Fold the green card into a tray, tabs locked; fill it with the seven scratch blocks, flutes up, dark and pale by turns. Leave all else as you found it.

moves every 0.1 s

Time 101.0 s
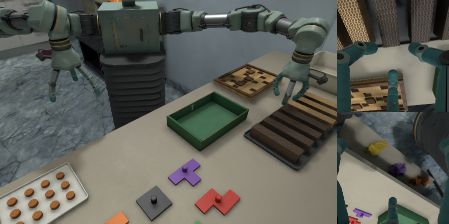C537 R418596415500600500566500575142t500418646i571541646m429541647e355547441 L613611416500600500447500415055t500536646i531482647m469482646e590556486

B487549418
B487546423
B488542429
B490537437
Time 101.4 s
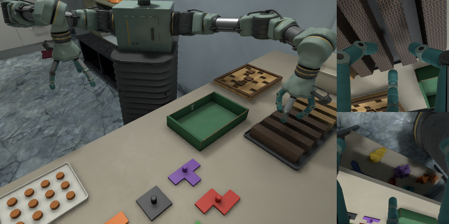C537 R412596431500600500580500560142t500418646i571541646m429541647e356547471 L603611391500600500431500428055t500536646i531482647m469482646e595556464

B491532446
B492527456
B493521466
B496514476
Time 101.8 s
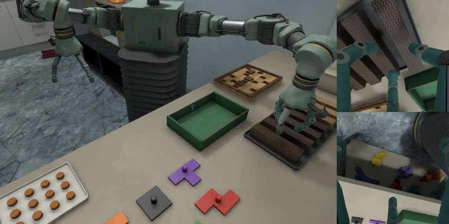C537 R410596441500600500587500550142t500418646i571541646m429541647e360547489 L596611379500600500423500436055t500536646i531482647m469482646e596556450

B498507488
hold
hold
hold
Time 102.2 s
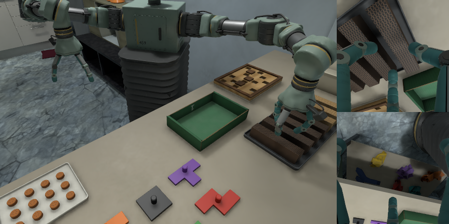C537 R410597441500600500587500549142t500418646i571541646m429541647e360547491 L594611377500600500422500437055t500536646i531482647m469482646e596556448

hold
hold
hold
hold
hold
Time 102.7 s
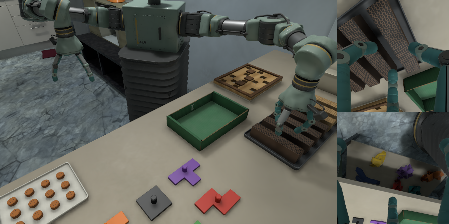C537 R410596442500600500587500549142t500418646i571541646m429541647e361547491 L595611377500600500422500437055t500536646i531482647m469482646e596557448

L496510503t500503500i502499500m498499500
L495522503500501500500
L495528504i502499500
L498523502
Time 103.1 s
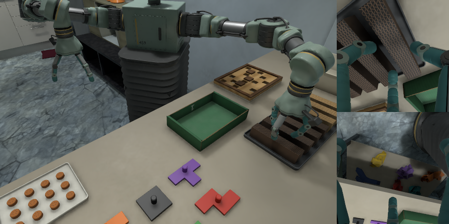C537 R410596442500600500587500549142t500418646i571541646m429541647e361547491 L593616378500600500422500438059t500538646i532482647m468482646e597560448

L499516502
L499512502
L499506502
hold
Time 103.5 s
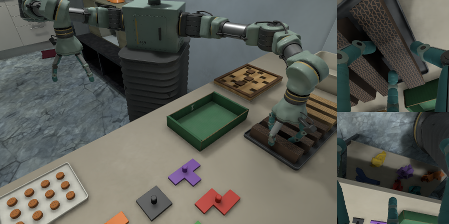C537 R410596442500600500587500549142t500418646i571541646m429541647e361547491 L593622378500600500421500438060t500539646i533481647m467481646e598562449

hold
L499498501
hold
Lt500497500i496502500m503502500
Lt500489500m508505500
Li496502500m504502500
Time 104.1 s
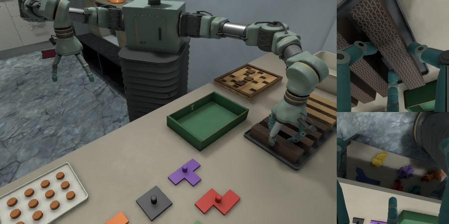C537 R410596442500600500587500549142t500418646i571541646m429541647e361547491 L593623378500600500421500438050t500533646i530483647m471484646e598562449

Lt500496500i496502500m504502500
Lt500503500i496503500m499500500
Lt500503500i496503500
Lt500498500i499501500m501501500
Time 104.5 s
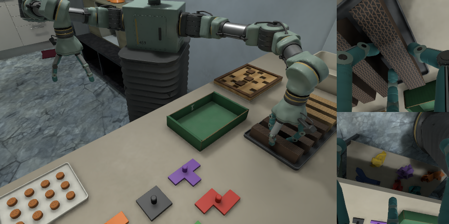C537 R410596442500600500587500549142t500418646i571541646m429541647e361547491 L593623378500600500421500438049t500534647i527484647m471483647e598562448

Lt500493499i496503498m506504498
Lt500490497i492505496m511506496
Lt500490497i490507496m511507496
L499497502t500489497
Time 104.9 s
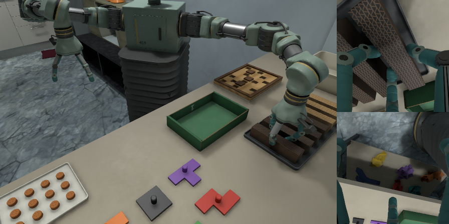C537 R410596442500600500587500549142t500418646i571541646m429541647e361547491 L593623378500600500421500438040t500531646i522485645m478485645e598562448

L499491502i494507498m505507498
L499482502t500490497i495506498m506506498
L498466502
L493454503
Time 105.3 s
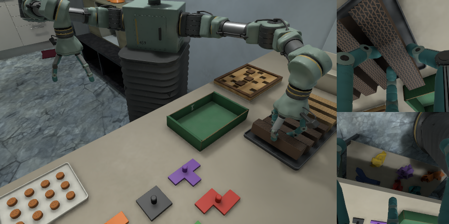C537 R410596441500600500587500549142t500418646i571541646m429541647e361547491 L593616378500600500421500438039t500531647i522485645m479485645e598560449

L472456508499500499500
L449467515498499498500
L430483521498499498500
L423492524497499498500
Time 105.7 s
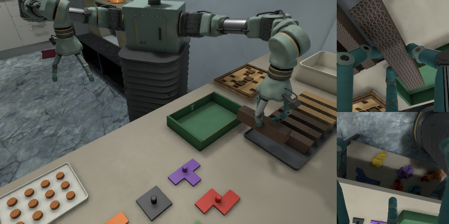C537 R410596442500600500587500549142t500418646i571541646m429541647e361547491 L579606382502600498422500437039t500531647i521485645m480485645e598554450

L420498524498499498500m504507498
L419499524497499498500
L419499523498499498500
L420498523498499499500
